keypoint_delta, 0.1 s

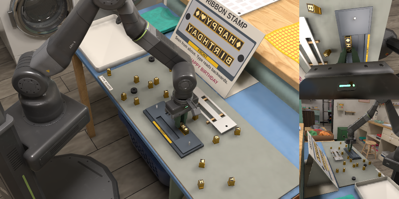R 103 1019 856, 0 100 0, -85 -1 -53, 15. Base. Camera 1072, -1 72 69, 100 1 0

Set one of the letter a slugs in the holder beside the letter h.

R500500499510500507491499495 B500500500
